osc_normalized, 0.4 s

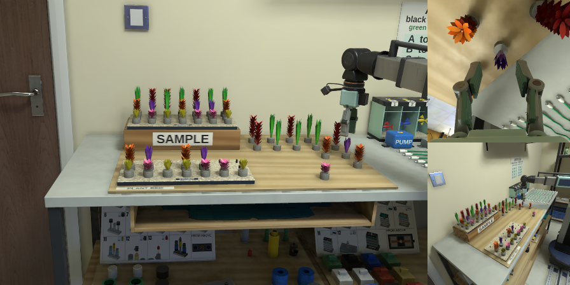R 252 -568 103, 0 0 -100, -70 -71 -1, 48. Base. Camera 836 690 445, -11 -95 -29, -99 11 3

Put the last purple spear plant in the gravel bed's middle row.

[-0.007, 0.002, 0.000, 0.000, 0.000, 0.000, 0.01, 0.000, 0.000, 0.000]
